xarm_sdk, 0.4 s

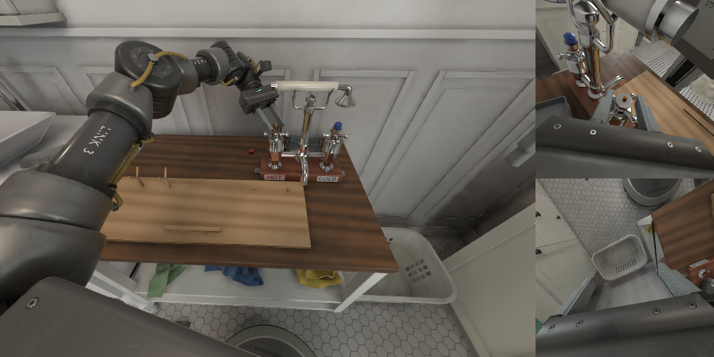R 473 -360 271, 0 0 -100, 0 100 0, 110. L 625 141 184, -50 -68 -53, -81 59 0, 38. Base. Head 16 44. Camera 129 22 459, 69 20 -70, 27 -96 0
right.set_servo_cartesian([472.6, -359.7, 271.1, 179.8, 0.2, 180.0])
right.set_gripper_position(850)
left.set_servo_cartesian([624.8, 140.7, 184.5, -179.9, -57.8, -126.1])
left.set_gripper_position(291)
base.move(0.0, 0.0, 0.0)
head.move(16.0, 44.2)

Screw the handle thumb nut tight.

right.set_servo_cartesian([472.4, -359.6, 271.2, 179.8, 0.2, 180.0])
left.set_servo_cartesian([624.2, 139.8, 183.5, -180.2, -58.0, -118.2])
